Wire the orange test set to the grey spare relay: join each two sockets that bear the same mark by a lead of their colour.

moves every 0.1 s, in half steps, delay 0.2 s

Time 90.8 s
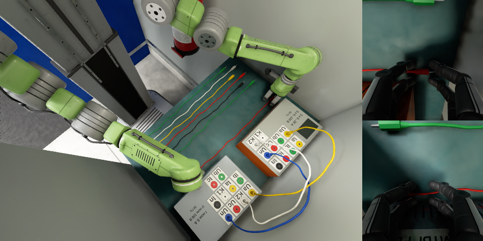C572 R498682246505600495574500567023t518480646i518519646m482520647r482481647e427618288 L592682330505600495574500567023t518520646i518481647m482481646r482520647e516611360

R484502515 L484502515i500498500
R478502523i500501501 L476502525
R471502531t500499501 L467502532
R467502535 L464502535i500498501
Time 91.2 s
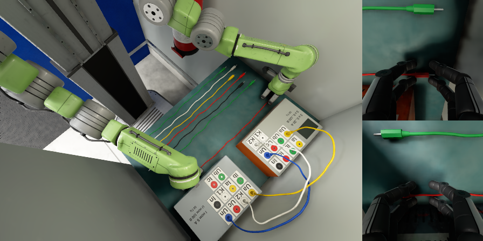C572 R495682248505600495574500567022t518481646i518519646m482520647r482481647e426619289 L590682332505600495574500567022t518519646i518481646m482480646r482520647e514613361

R467502535i500502501 L467502535i500498501
R473502527 L474502529
R480502519 L480502519i500498501
L488502510
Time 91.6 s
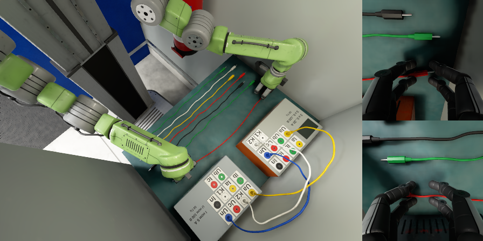C572 R489682255505600495574500567023t518480647i518520647m482520647r482481647e419620294 L583682339505600495574500567023t518520646i518480646m482480646r482520647e507617365

R495500504 L494498505500498500500
R498482501495504497500 L497480500495496497500
R502462499491504492500 L500460497491496492500i500498501
R501448494489492493500 L499450496491504489500i500501500
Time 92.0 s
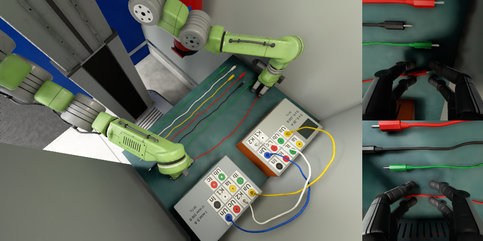C572 R488682256505600495575500567024t518480647i518520647m482520647r482481647e416621295 L581682341505600495574500568024t518520646i518480647m482480646r482520647e505619367

R498446494490478498500r500499500 L497454497494512489500
R497456493493470503500 L497466497498516491500
R498470491496466508500 L497478497502518496500
R498480491499466511500 L499486496503520497500
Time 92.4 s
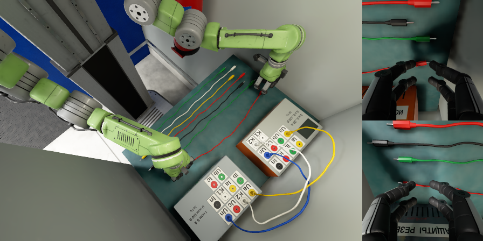C572 R488672255509599488568502573025t518480647i518521647m482520647r482480647e414620297 L582673340512599489577498564024t518520646i518479647m482480646r482520647e501619369

R498482491500466513500m500501500 L499486496503520497500m500499500r500501500
R498482494497466513500 L497486497505518496500
R496482495496466514500 L496486498505518496500
R496484495496466514500 L496488498506520498500
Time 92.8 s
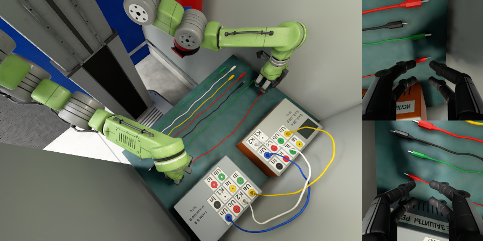C572 R488667253504599489547508588025t518480647i518521647m482520647r482480647e417618296 L582670339513599489585495553024t518520646i518480647m482480646r482520647e501619368

R498484494496468514500t500499500r500499500e522498492 L497488497506520498500
R498486494497468515500e522500492 L499490496507518497500e505500496
R498486494495468517500 L499490496506518495500t500501500
R499486496493468516500 L497490497507520497500
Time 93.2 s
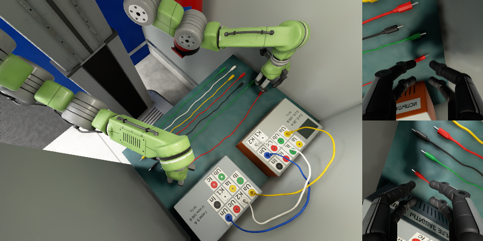C572 R488664252497599486523515596025t518479647i518521647m482521647r482479647e421616294 L582667339514599492591491540024t518520646i518480647m482480646r482520647e501619368

R499486496493468516500 L496488498507522497500
R499486496492468519500 L496488498508522494500
R500486497492470519500 L497488497508520494500i500499500
R500488497491472518500 L498490494509520495500
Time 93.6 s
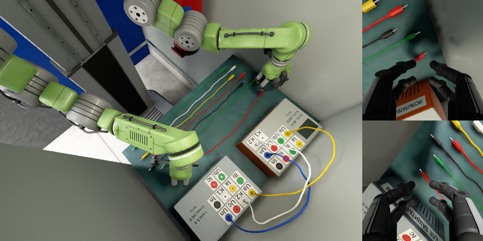C572 R488661251489597479497520598026t518479647i518521647m482521647r482479647e424615294 L582666338516599495596486525024t518520646i518480647m482480646r482520647e501619367

R500490497490472519500 L498490494511522494500
R502490496489472522500 L496488495509524492500
R500490497489472522500i500501500m500501500r500499500 L496488495511524491500t500501500m500499500r500501500
R500490497486474521500 L496488495512526490500
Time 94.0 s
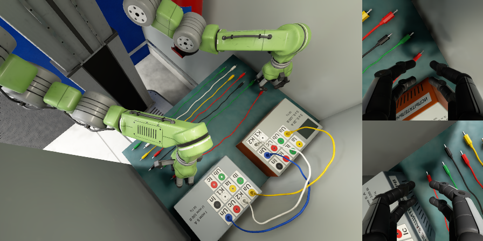C572 R488659250480593469473525593026t518479647i518521647m482521647r482479647e428615294 L582664337520598499598481508025t518521646i518479647m482480646r482520647e500619365

R500492500486476521500 L495488494512526490500
R500496500486476524500 L494488492514528489500
R498504501486478524500 L495486491516528487500
R495512504485480525500 L495488491514526486500
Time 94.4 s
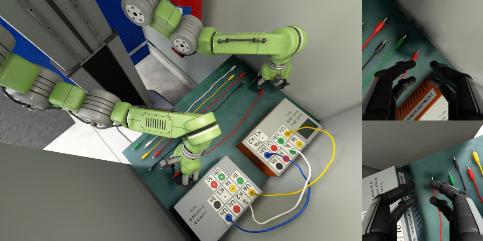C572 R488657249472586457452527583027t518479647i518521647m482522647r482478647e432615296 L582661336527596503596474487026t518521646i518479647m482479647r482521647e497621365

R492520506484482528500 L494488492511526486500
R489530509484482528500 L494490492511524486500
R485536510484484528500 L495490494511520486500
R485540510487488531500 L495492497508514488500
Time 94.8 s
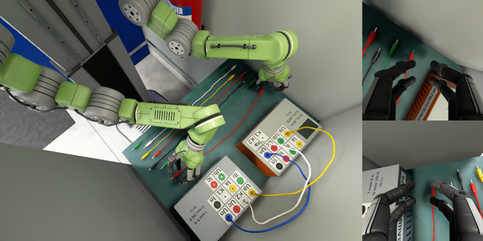C572 R488660249463573443435523572027t518479647i518521647m482522647r482478647e434618299 L582659334537593506588467466026t518521646i518479647m482479647r482521647e493623364

R486540509490492532500 L495494497507510492500
R491536508494494533500 L497496497503506495500
R494532505496496534500
R495522504497496525500 L497500500500500500500
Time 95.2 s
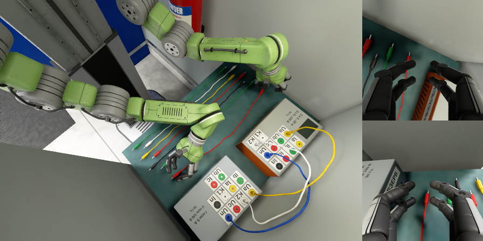C572 R485668251453558433425513565027t518479647i518521647m482522647r482478647e437620301 L581658333545589507581463455026t518521646i518479647m482479647r482521647e489626365

R495514504498498517500
R497508503500500510500
hold
L497496500
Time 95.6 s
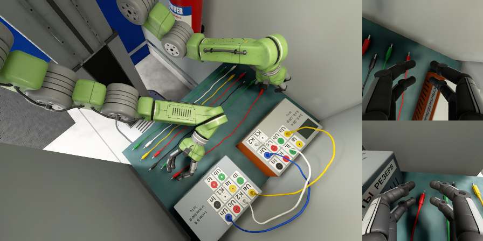C572 R484672252444547431422500563027t518479647i518521647m482522647r482478647e445618302 L581658333545589507581463455026t518521646i518479647m482479647r482521647e489626365

hold
hold
hold
R499510496499494498500t500506500i500493500m500494500r500505500
R501522492499490498500
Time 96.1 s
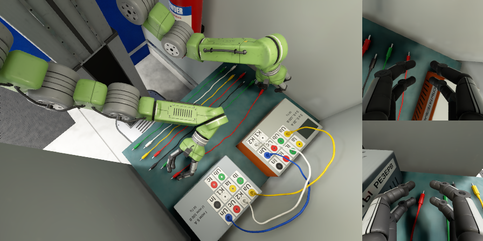C572 R484672252444547432423500563027t518479647i518521647m482522647r482478647e446618302 L581658333545589507581463455026t518521646i518479647m482479647r482521647e489626365

R499530493r500505500
R499528496t500504499i500495498m500496499r500504499
R499520498t500501500i500499500m500498500r500503500
R499512498502498499500
